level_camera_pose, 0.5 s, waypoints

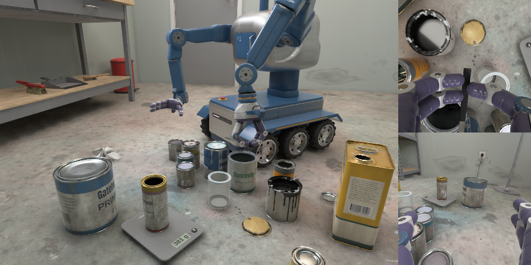R -161 326 1236, -24 8 -97, -96 -15 22, 126, tips 0 -75 146, 12 74 147, -12 74 147. L 164 337 803, 6 98 -17, -94 0 -34, 3, tips 0 12 129, 12 -8 130, -12 -9 131. Camera 566, 0 33 94, 100 1 0
R460581559476508403404485522126t500500500i500500500m500500500 L541584451506598483406500466003t500500500i500500500m500500500

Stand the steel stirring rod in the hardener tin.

R460581559476507403404485522126 L527573445503589455400499491000t500498499i500501499m500502499
